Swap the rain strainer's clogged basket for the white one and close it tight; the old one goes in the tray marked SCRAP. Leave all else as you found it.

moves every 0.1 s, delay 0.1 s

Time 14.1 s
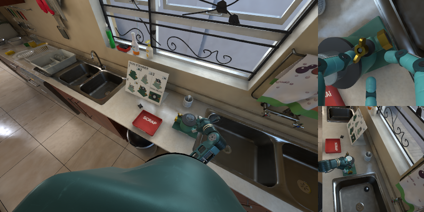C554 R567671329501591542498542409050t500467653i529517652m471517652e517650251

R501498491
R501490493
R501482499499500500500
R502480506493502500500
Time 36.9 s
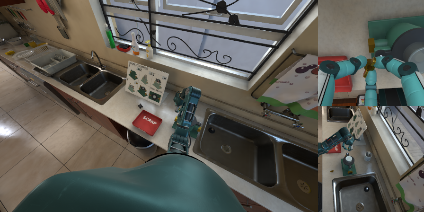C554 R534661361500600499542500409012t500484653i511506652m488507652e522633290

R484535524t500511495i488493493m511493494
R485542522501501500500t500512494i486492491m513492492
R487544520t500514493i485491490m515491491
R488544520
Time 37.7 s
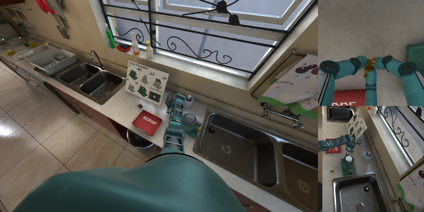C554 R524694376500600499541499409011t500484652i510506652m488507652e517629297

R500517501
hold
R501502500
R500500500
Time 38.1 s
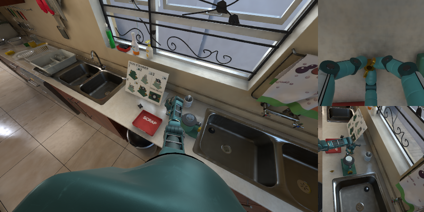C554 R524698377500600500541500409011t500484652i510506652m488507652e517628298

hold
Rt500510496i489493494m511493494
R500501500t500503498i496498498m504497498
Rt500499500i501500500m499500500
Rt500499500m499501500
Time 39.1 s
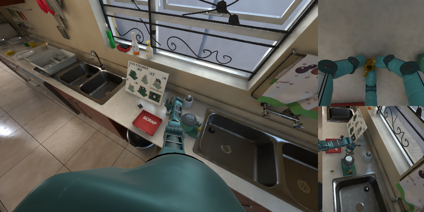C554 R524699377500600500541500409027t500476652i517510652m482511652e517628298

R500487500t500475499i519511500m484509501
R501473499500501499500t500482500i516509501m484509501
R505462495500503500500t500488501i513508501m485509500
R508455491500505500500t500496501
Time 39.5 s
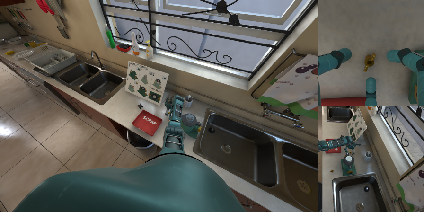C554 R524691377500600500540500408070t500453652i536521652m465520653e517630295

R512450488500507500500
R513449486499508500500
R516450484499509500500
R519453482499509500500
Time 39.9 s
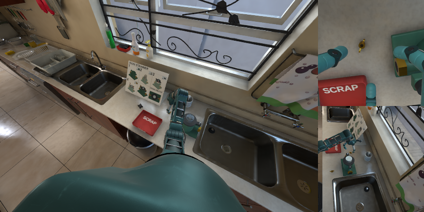C554 R529671372500600501530501405082t500450652i542524653m458525652e518632293

R524459476499510500500
R529468471499510500500
R530481470499508500500
R529492472499507500500
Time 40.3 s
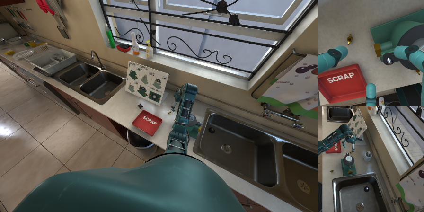C554 R541654359500600501515501401082t500450652i543525653m457525652e523633290

R530500470499507500500
R531505468499507500500
R526509473499506500500
R519510481499505500500
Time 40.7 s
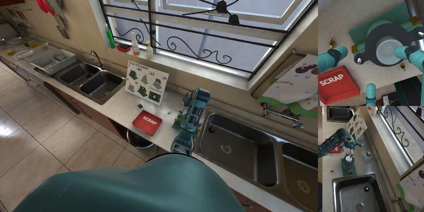C554 R552655348500600501507501400082t500450652i543525653m457525652e527637282

R510507491
hold
hold
hold
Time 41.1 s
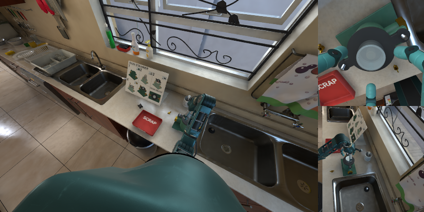C554 R555658345500600500503500400082t500450652i543525653m457525652e528638281

R500509500t500503500i498499500m502499500
R500518499t500505500i496497500m504498500
R500522499t500505500m504498500
R500519500t500505500i496497500m504498500
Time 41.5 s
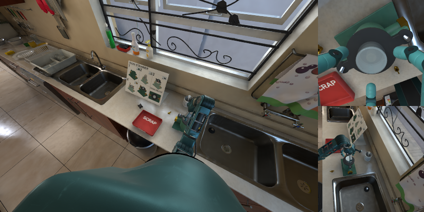C554 R555663345500600500503500400075t500455653i540523653m460523652e526639278

R500512500t500505500i496497500m504498500
Rt500505500i496497500m504498500
Rt500505500i495497500m504498500
R500500500t500505500i495497500m504498500
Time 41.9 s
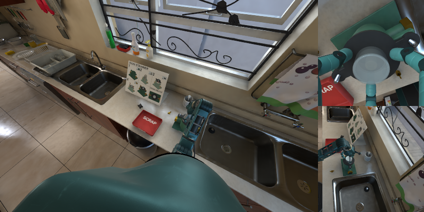C554 R555667344500600500503500400064t500461653i535520653m464521652e526640277

Rt500505500i495497500m504498500
Rt500505500i495497500m504498500
Rt500505500i495497500m504498500
Rt500500499i499500500m504498500
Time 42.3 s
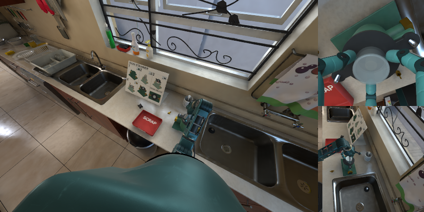C554 R555667344500600500503500400055t500465653i531518653m468518652e526640277

Rm504498500
Rt500506499i493496498m505497499
Rt500516496i482489493m515491494
Rt500523492i472484487m524486489
R500498500t500523491i471483485m527485487
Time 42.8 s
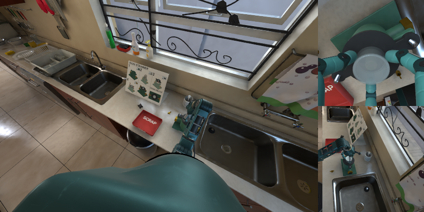C554 R555667344500600500503500400050t500467652i529517653m471517652e526640277

R500489500
R499479500
R496472497500499500500
R492472494500498500500i472483486
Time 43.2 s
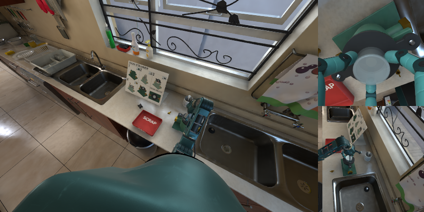C554 R555660344500600500504500400050t500468652i529517652m471517652e527639279

R484477489500496500500
R475484484500494500500
R468490478499492501500
R464494476499490501500
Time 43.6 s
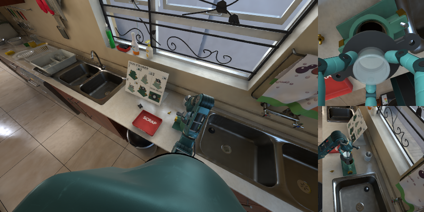C554 R545652338500600500512500401050t500468652i529517652m471517652e524640278

R465500476500490500500
R468507478500490500500
R471522480499489501500
R473535482499488501500
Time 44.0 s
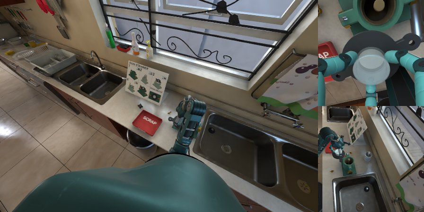C554 R533654330501600501525501403050t500468652i529517652m471517652e517645270

R477545485499488500500
R481548487500488500500
R484551488500488501500
R485550490500489501500
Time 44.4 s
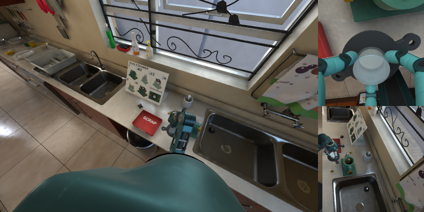C554 R524673324500600500542500409050t500468652i529517652m471517652e509650254

R489545493500492500500
R494538496501495500500
R497527498501497500500
R499517499
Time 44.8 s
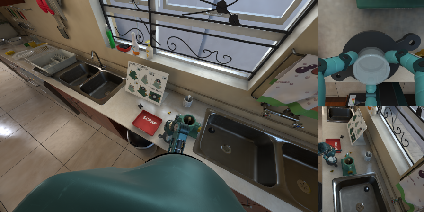C554 R520692321500600500551500414050t500468652i529517652m471517652e506651246

R500508499
hold
hold
hold
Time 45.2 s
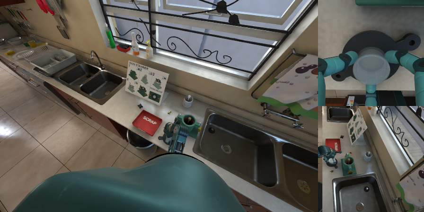C554 R520694321500600500552500414050t500468652i529517652m471517652e506651245

R500500500t500511497i485491495m514492495
R500501501t500501500i499500500m501500500
Rt500499500i501500500m499500500
R500500500t500499500i501501500m499501500
Rt500498500i501501500m499501500
Rt500498500i502501500m498501500
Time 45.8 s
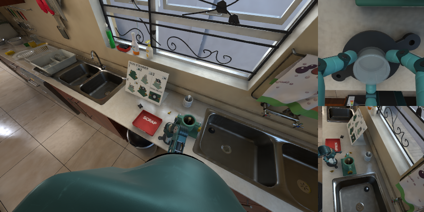C554 R520695321500600500552500414056t500465653i532518653m469518652e506651246

Rt500491500i507504500m493504500
R500498500t500492500m494503500
R500488500i504502500
R501477500
R505469503502502499500
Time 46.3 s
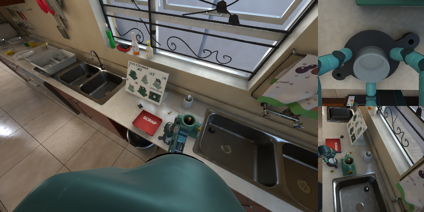C554 R520690321500600500552500414070t500457653i537521653m463521652e506651247

R511465507504503499500
R518464511506505498500
R525464514508507498500
R528465516510508497500
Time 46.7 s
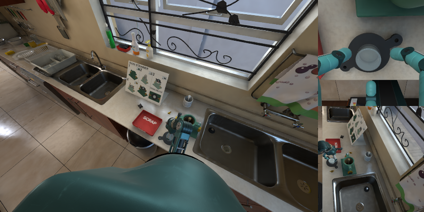C554 R525677324503600507547505412070t500457653i537521653m463522652e509651252

R529466516511508497500
R531468517511509496500
R534472519511509496500
R535483521511509496500
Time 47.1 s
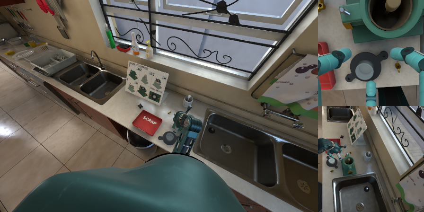C554 R538663332509597522536518408070t500457653i537521653m463522652e514649258

R534494520510508496500
R528501516508506497500
R520504511506504498500
R511503506
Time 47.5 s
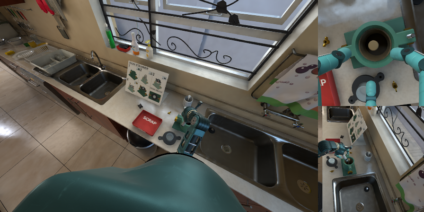C554 R552660340516593533528528408070t500456653i537521653m463522652e517648259

hold
hold
hold
R501506503t500506500i495497500m505497500
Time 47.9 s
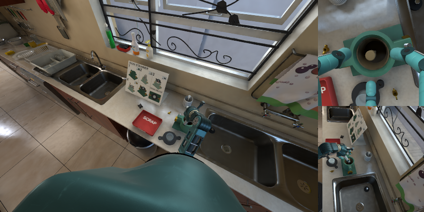C554 R554661341517592535527529408070t500456653i537521653m463522652e517648259

R502512505t500511500i490494500m510494500
R502515506t500512500i489494500m510494500
R502515505t500512500i489493500m511494500
R502514505t500512500i489493500m511494500
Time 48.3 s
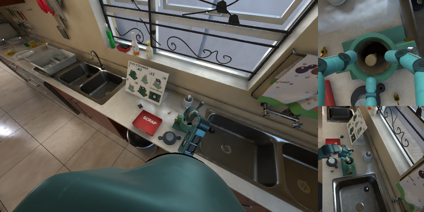C554 R554666343517592535527529408045t500470653i526515653m473515653e516649259

R502512504501501500500t500513500i488493500m511494500
R501507502t500513500i489493500m511494500
R500503500t500503499i496497498m504498499
Rt500508496i489494494m511494495
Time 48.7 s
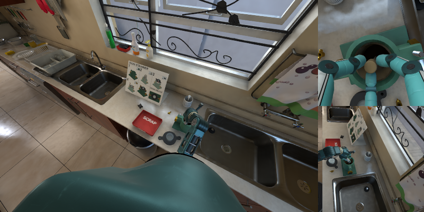C554 R555670344517592535526530408019t500482653i515509653m484509653e516649258

Rt500512493i484490490m515491491
Rt500514493i482490490m517490490
Rt500510496i486492493m513492493
hold
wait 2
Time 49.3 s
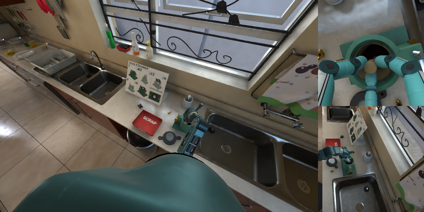C554 R555670344517592535526530408016t500484652i514508652m486508652e516649258

R500487501
R500474501
R500465500t500511495i485491492
R500462500
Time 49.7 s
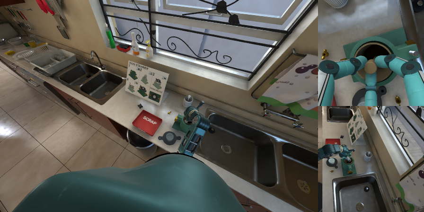C554 R555661344517592535526530408016t500484652i514508652m486508652e518648261

R501460500t500512494i483490490m515491491
R500459500t500514493i481489489m517490490
R495459500499498500500i481488488m518489489
R490459501499496500500i481488488
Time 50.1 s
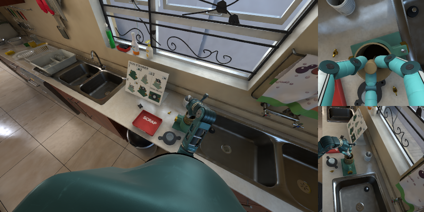C554 R554644344517592535527530409015t500485652i514508652m486508651e524644270

R486462501499494500500t500514493i481488488
R482468502499492500500
R471478503499490501500
R462489504498488501500
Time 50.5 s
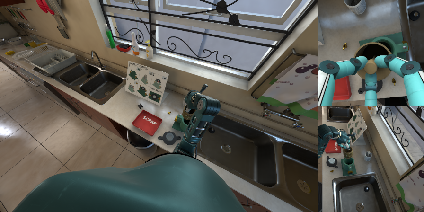C554 R544630345512593536539529413015t500485652i514508652m486508651e527638279

R454502504498487500500
R452513505499488500500
R452521504499489500500
R454524504499489501500
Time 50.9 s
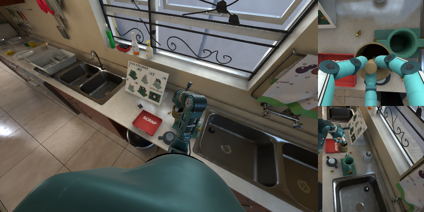C554 R526635347507593535552527419015t500485652i514508652m486508651e519641279

R455525504499489501500
R455525504499489501500
R455525504499489500500
R455525504499489500500
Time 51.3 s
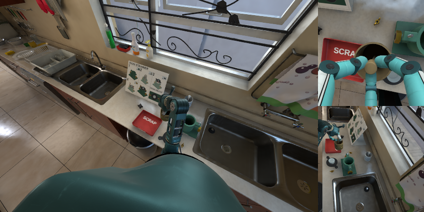C554 R507645349501594534564525428015t500485652i514508652m486508651e510645273

R455525504499490501500
R455525504499490501500
R456524504499489501500i481488488
R458523504499490500500i481488488
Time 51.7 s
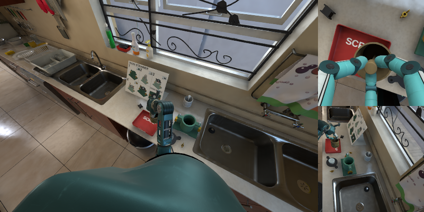C554 R488656351496595532575524438015t500485652i514508652m486508651e504646270

R467518503499492500500i481487488
R476513502500494501500i481487488
R488506501i481487488
Ri481487488
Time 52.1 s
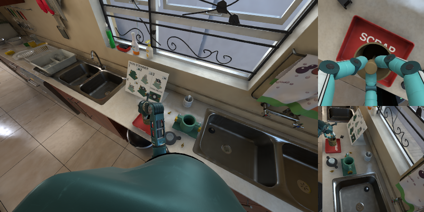C554 R477662352493595531580524444015t500485652i514508652m486508651e501647269

R501499500i481487488
Ri481487488
Ri481487488
Ri481487488
R499504500i481487488
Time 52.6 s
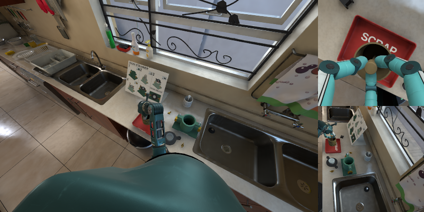C554 R477662352493595531579524444015t500485652i514508652m486508651e501647269

R499512501i481487488
R499519501i481487488
R499521501i481487488
R499519500i481487488
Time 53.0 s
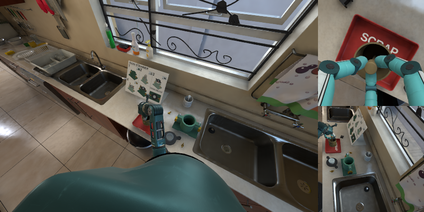C554 R477669353493595531579524444015t500485652i514508652m486508651e501647266

R500514500i481487488
R500508500i481487488
R500504500i481487488
Ri481487488
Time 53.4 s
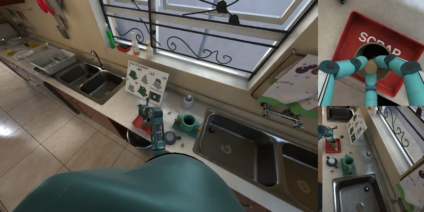C554 R477673353493595531579524444015t500485652i514508652m486508651e501648264

Ri481487488
Ri481487488
Rt500507497i490493495m509495496
R500500500t500499500i499500500m501500500
Ri501500500m499500500
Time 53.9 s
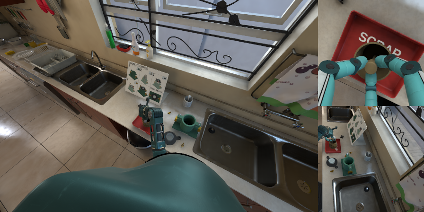C554 R477673353493595531579524444017t500483652i515508653m485509652e501648264

Rt500499500i501501500m499501500
Rt500499499i501501499m498501499
Rt500498499i502501499m498501499
Rt500491500i508505499m493504500
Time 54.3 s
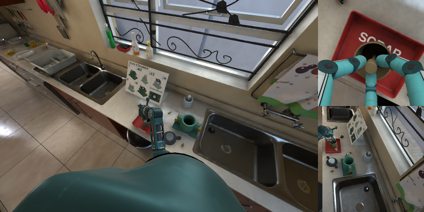C554 R477673353493595531579524444021t500482651i516509652m483510651e501648264

Rt500486501i512507500m488507501
R501494498t500488501
R502483494i507504501
R509476496500502500500t500497500
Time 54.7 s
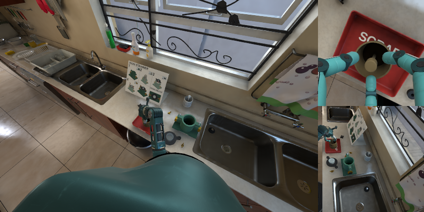C554 R477670352492595531579524444047t500468652i527516652m472516652e501648264

R520477503501505500500
R531484512502509501500
R540493520502512502500
R544500524502514502500
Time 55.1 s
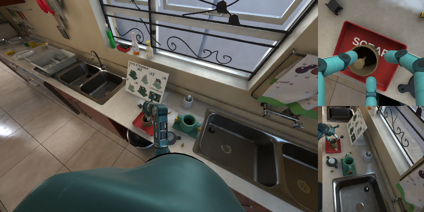C554 R491663357495594534570528434050t500467652i529517653m472516653e504647268

R545502525503514502500
R545501525503514502500
R545501525503514502500
R545501526504514501500
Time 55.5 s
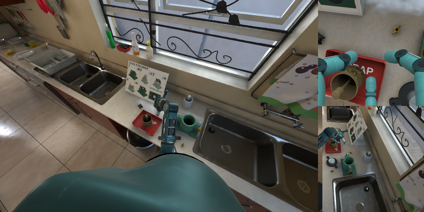C554 R508664366499593538557532424050t500467652i529517653m472516653e509645273

R545501525504514501500
R545500525503514501500
R545501525503514502500
R545501526503514502500
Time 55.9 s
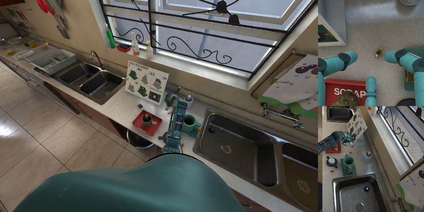C554 R530664378505591542537537415050t500467652i529517653m472516653e515642279

R545501525503514501500
R545501525503514501500
R545501525504514501500
R544501525504514501500
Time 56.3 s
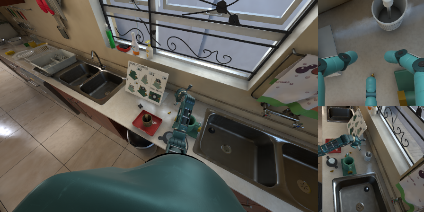C554 R547665388511589544521541411050t500467652i529517653m472516653e521636287

R542501525503514501500
R537500521503512502500
R528500516503509501500
R517500510502506500500
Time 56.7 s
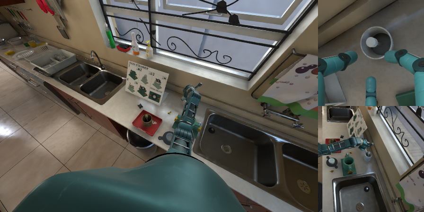C554 R563665396516588545504545411050t500467652i529517653m472516653e528628294

hold
R501499501
hold
hold
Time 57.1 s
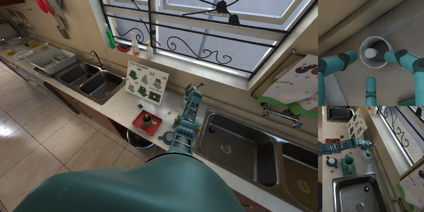C554 R565665398518588545502545411050t500467652i529517653m472516653e528627296

R501507504t500505500i495497500m504497500
R503513507
R503515509t500505500i495497500m504497500
R503515509t500505500i495497500m504497500
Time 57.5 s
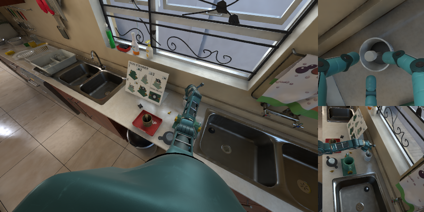C554 R566670400517588545502545411039t500472652i524514653m476514653e529624298

R503514508t500505500i495497500m504497500
R503512507t500505500i495497500m504497500
R502508504t500505500i495497500m505497500
Rt500505500i495497500m505497500
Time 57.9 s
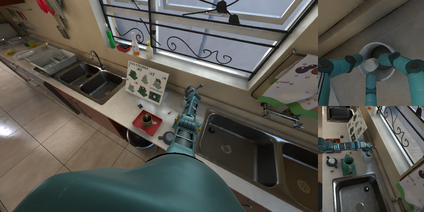C554 R567674403518588545502545411028t500478652i519511653m480511653e531619302

Rt500505500i495497500m505497500
Rt500505500i495497500m505497500
R500500500t500505500i497498499m505497500
Rt500503499i495497497m504498498
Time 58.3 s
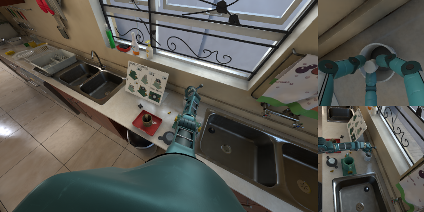C554 R567674403518588545502545411019t500482653i515509654m484509653e531619302

Rt500508495i487492492m512493493
Rt500511494i483490491m515491491
Ri484491491
Rm514492492
